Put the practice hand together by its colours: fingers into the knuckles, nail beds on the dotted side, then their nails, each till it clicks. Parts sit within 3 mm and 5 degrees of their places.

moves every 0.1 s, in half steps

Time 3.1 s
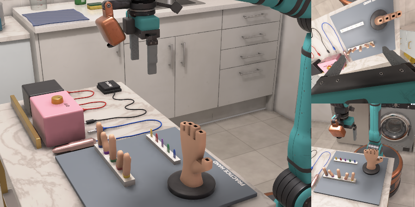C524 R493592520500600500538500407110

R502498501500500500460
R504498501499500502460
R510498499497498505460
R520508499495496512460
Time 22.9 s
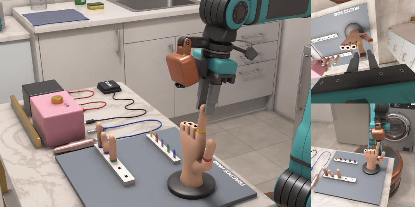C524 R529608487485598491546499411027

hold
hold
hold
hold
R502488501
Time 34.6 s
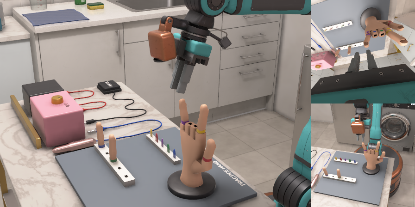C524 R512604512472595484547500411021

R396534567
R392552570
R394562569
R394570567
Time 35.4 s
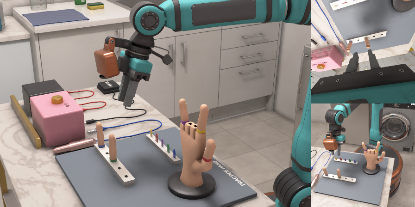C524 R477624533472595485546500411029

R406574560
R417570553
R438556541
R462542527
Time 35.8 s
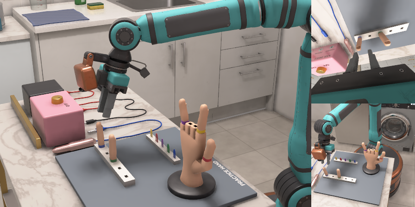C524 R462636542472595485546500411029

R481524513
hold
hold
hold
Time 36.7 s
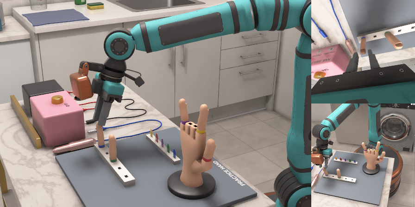C524 R459642544471595485546500411029

R504528499
R504516499
R504506499501500502471
R502500499
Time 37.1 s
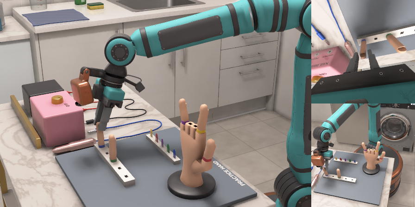C524 R459647544471595486546500411018

hold
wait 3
R502488499
R502470499
R514444492
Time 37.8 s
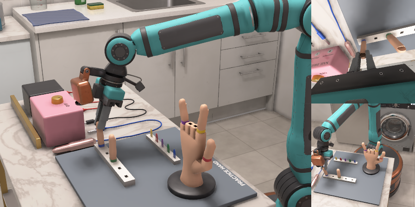C524 R459646544471595486546501411016

R534420479
R556406462
R574398450
R586400440
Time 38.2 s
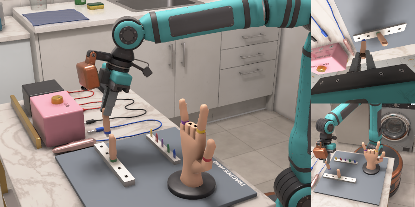C524 R466631539470594486546501411016

R591404439
R593406436
R595408436
R596410433
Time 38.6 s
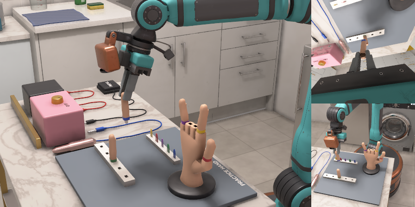C524 R481616528470594486546501411016

R596412433
R598412433
R599414435
R599414435
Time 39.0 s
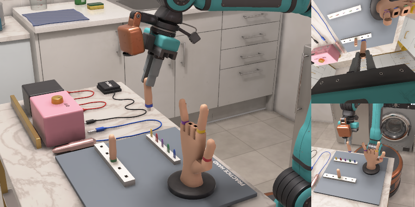C524 R497602517470595486546501411016

R598414433
R595420436
R591426437
R577442449
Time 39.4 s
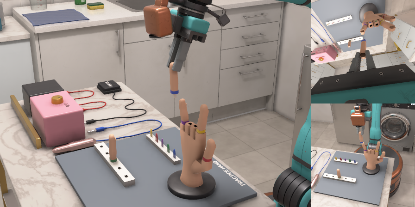C524 R511590508470594486546501411016

R560460459
R539480475
hold
R507496496
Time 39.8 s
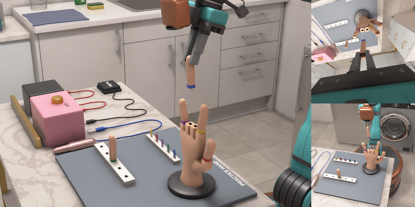C524 R521583501471595486546501411016

hold
hold
hold
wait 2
R502506501
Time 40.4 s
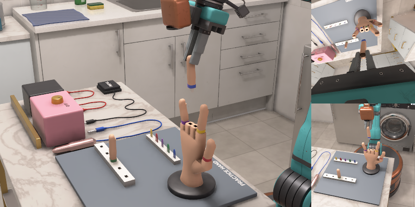C524 R521583501471595486546501411016

R502520501
R501544502498500501500
R501570502
R501584504
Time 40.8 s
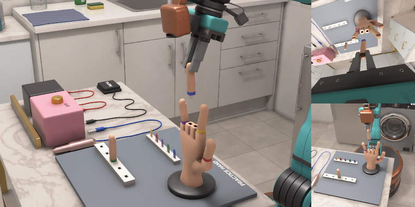C524 R521590501471594485546500411016

R501584504
R501570502
R502554501
R502538501
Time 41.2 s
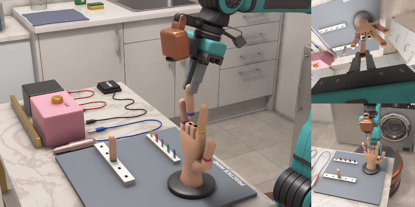C524 R520602501471594485546500411016

R502526501
R502516501
hold
hold
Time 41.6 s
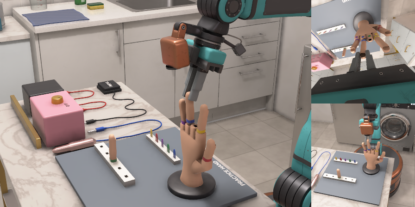C524 R521606501471594485546500411016

hold
R500510500
R500520500
R500526500
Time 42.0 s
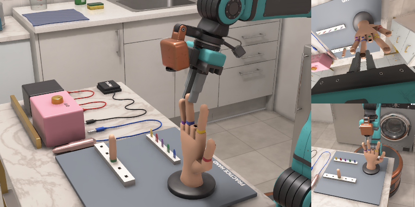C524 R520607501470594485546500411016

R500526500
R500528500
hold
hold
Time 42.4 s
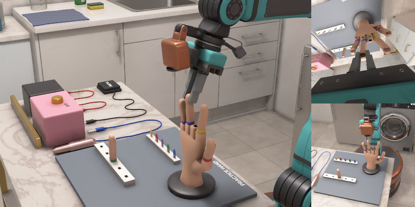C524 R521608501469594484546500411016

hold
R500520500
R502510501
R502502501
R502498501
R502496501
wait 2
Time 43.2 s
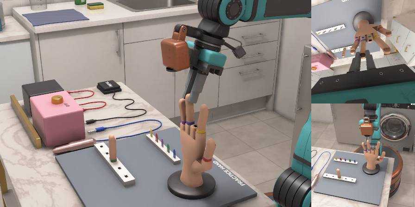C524 R521607501470594485546500411016

R503496503499500498510
R503496503499500498506
hold
hold
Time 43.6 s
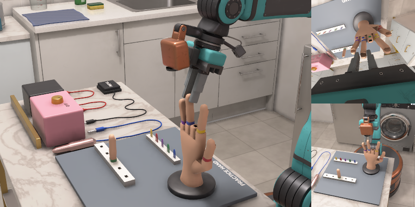C524 R521607502471594485546500411022

R502498499
hold
hold
R502488501
R502470501
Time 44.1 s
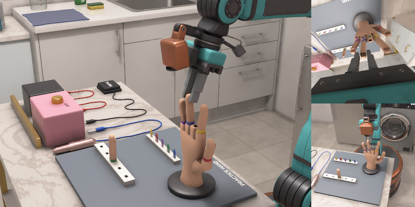C524 R521607501471594485546500411022

R495452503
R484442508
R461458517
R437486527
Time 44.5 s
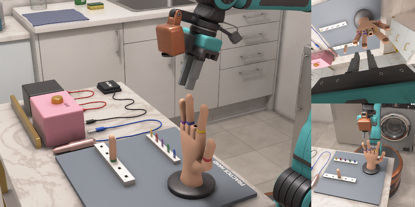C524 R518599503471594484546500411022

R416522535502500499509
R405550541
R402568542
R404578542
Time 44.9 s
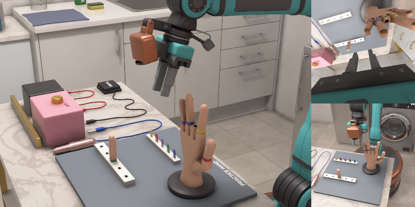C524 R501607509472595485546500411031

R405582541
R407586541
R407588541
R409588539
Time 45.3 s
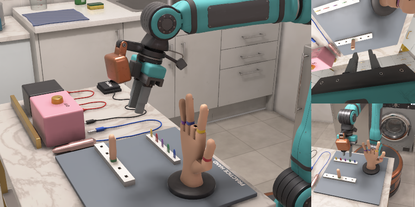C524 R485622516472595485546500411031

R415584537
R424580533502500499500
R439566528
R458552519
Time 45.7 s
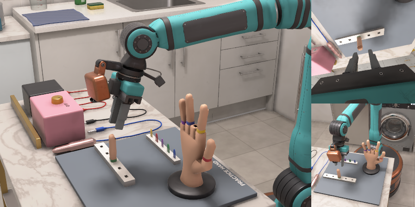C524 R473635521472595486546500411031

R476534512
hold
hold
hold
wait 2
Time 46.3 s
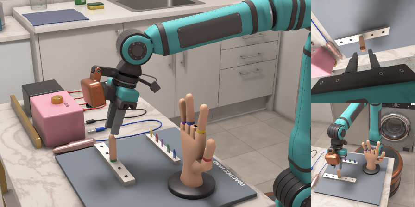C524 R470638522472595486546500411031

R502506499
R502520499
R502532499
R502536499
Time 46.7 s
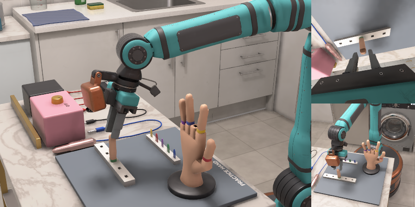C524 R470642522472595486546500411031

R504528499
R504518499
R502506499500500500469
hold
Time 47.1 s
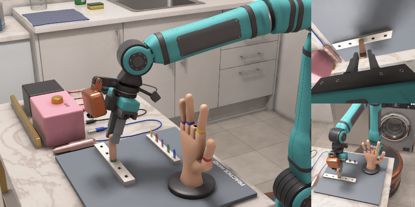C524 R471645522472595486546500411019

hold
R502498499
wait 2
R502488499
R502470499
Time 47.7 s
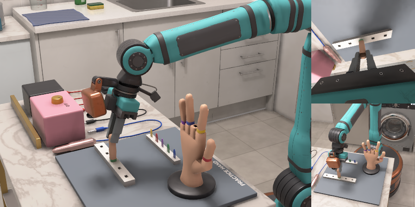C524 R470645521472595486546500411018

R506438498
R512406497
R522384490
R535372483
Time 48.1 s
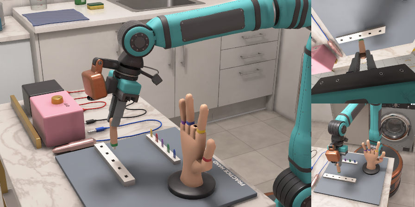C524 R472630521472595486546500411018

R551372474
R564378469
R575386462
R582392458
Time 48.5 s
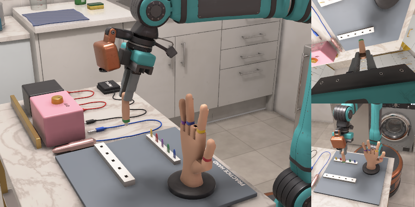C524 R481612516472595486546501411018

R589400454
R595406452
R598412449
R602416448
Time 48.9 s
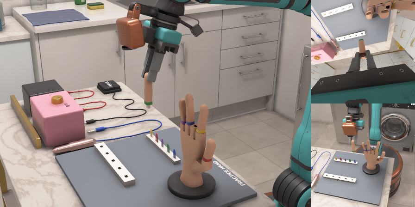C524 R498595507472595486546501411018

R604420448
R606424445
R602432448
R597446452
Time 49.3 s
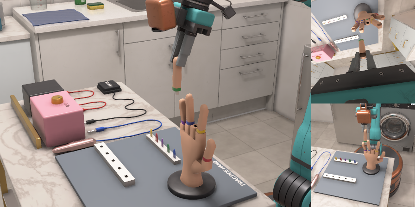C524 R515583498471595486546501411018

R579468461
R555492473
R531506484
hold
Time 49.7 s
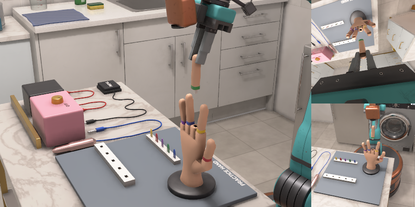C524 R523581494472595486546501411018

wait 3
R502498501
hold
hold
R502506501
R503520503
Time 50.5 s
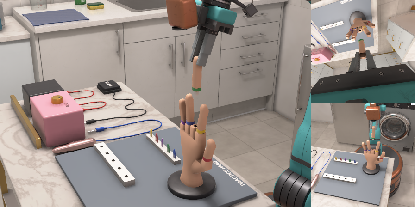C524 R524582493472595486546500411018

R503544503
R503566503
R503582503
R503582503
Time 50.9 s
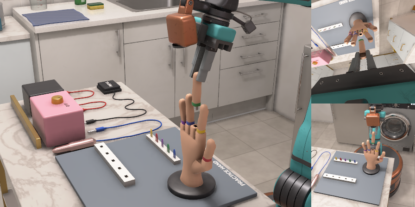C524 R524593494472595486546500411018

R502570501
R502552501
R502536501
R501524502
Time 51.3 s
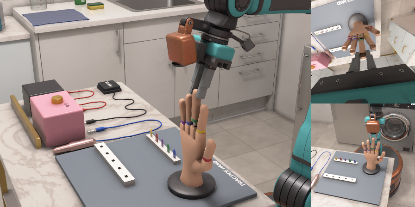C524 R524602494472595486546500411018

R502516501
hold
R502502501
hold
hold
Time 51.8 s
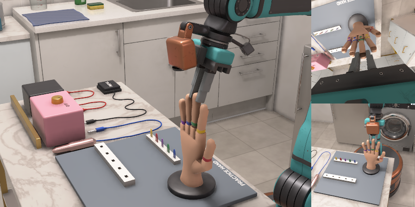C524 R524604494472595486546500411018

R500508500
R500518500
R500524500
R500526500499500498500
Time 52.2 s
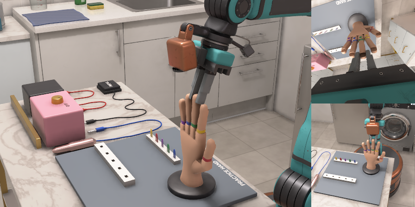C524 R524605494471595485546500411018

R500528500
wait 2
R500524500
R500514500
R502504501
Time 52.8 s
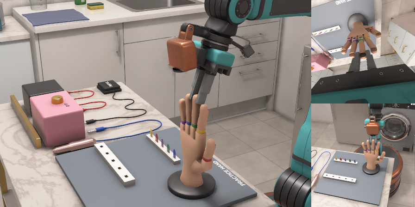C524 R524605494471595485546500411018

R502498501
R503494503
hold
hold
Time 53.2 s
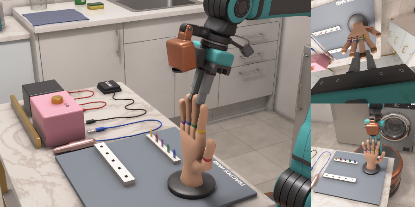C524 R524605494472595485546500411018

hold
R503494503500500500510
R502494501500500500506
hold
R502498499
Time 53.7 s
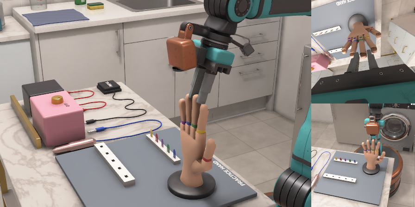C524 R524604494472595485546500411024

hold
hold
R502494501
R502480501
R501462504
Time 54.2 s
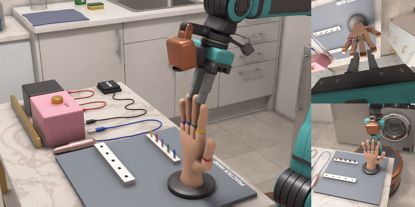C524 R524604494472595486546500411024

R496446516499500502500
R490444532499500504500
R479466561496500507500
R469494585495500512500
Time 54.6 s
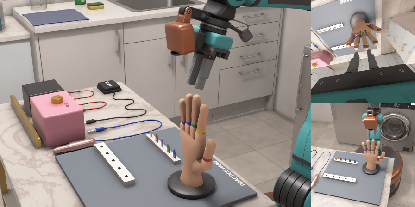C524 R523596498471594485546500411024

R461526603493500514500
R458546608493502514500
R458560608493502514500
R460570606493502514500
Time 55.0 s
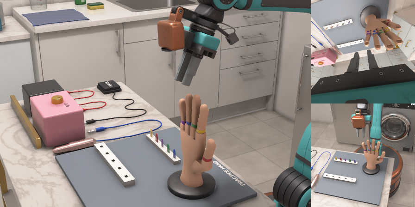C524 R516602515464591481546499411024

R461574603493500514500
R462580601495500514500
R464584598495500514500
R467590594495500514500
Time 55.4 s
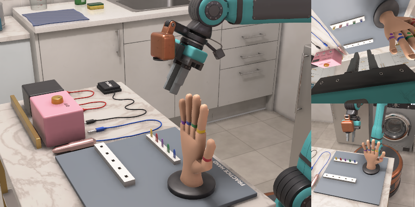C524 R509615532457587477546499411024

R469596587495502514500
R471604580497502511500
R475612569496502509500
R478616559498500507500
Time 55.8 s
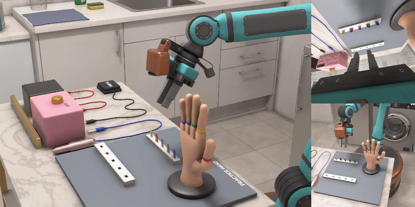C524 R504631545452584474546499411024

R485614543498500507500
R490604532
R496580518
R500556508
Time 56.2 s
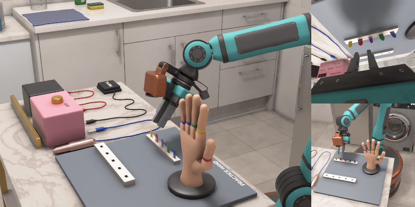C524 R501648551449582473546499411024

R503530503
hold
hold
hold
hold
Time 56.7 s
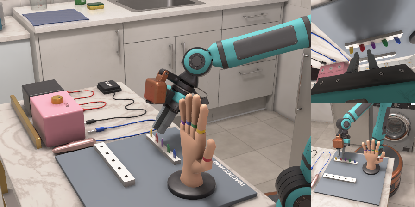C524 R501653551449582474546500411024

R500506500
R500518500
R500530500
R502532499
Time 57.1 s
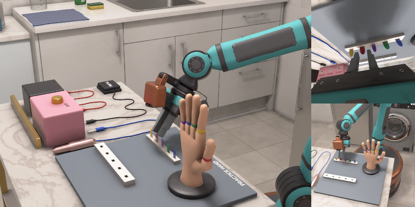C524 R501657551449582474546500411024

R502526499
hold
R501506502502500501476
hold
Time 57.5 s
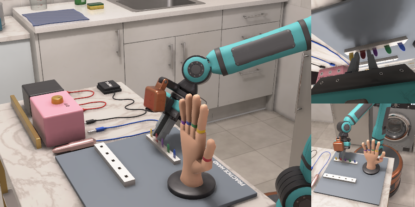C524 R501660551449582474546500411016

R502500501
R502500499500500500500
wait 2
R502488499
R502470499
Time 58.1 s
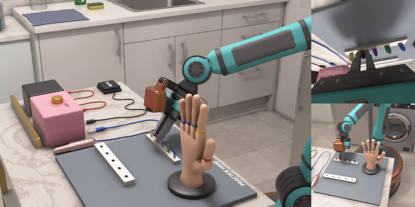C524 R501659551449582474546501411015

R503438497
R506406492
R510380483
R515370471
